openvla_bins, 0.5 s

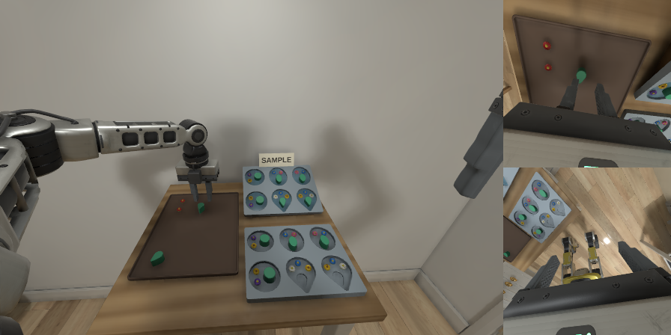R 258 27 153, 0 87 49, 90 22 -39, 110. L -152 92 590, 1 87 49, 100 0 -2, 32. Base. Camera 431, 0 -87 -49

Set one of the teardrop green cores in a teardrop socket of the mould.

128 128 128 128 128 128 255 119 131 134 128 128 128 74 128 128 128
